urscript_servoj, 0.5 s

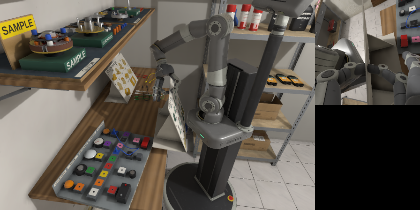R joints 56 0 -7 123 -21 120 -64, 241 -152 1149, 2 70 -71, 72 -51 -48, 0, tips 0 -13 157, 30 95 176, 0 8 160, -30 94 176. Torso joints 754. Base. Camera 728 691 1714, -36 -75 -56, -91 42 2
servoj([0.9727, -0.0067, -0.1286, 2.1538, -0.3740, 2.1027, -1.1238])
rq_move(255)
set_thumb([0.000, -0.013, 0.157])
set_index([0.030, 0.095, 0.176])
set_middle([0.000, 0.008, 0.160])
set_ring([-0.030, 0.094, 0.176])
set_torso([0.754])
set_base([0.000, 0.000, 0.0000])

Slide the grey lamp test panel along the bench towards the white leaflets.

servoj([1.0246, 0.1016, -0.1858, 2.0249, -0.4601, 2.1682, -1.2499])
rq_move(254)
set_thumb([0.000, -0.005, 0.152])
set_middle([0.000, -0.007, 0.150])
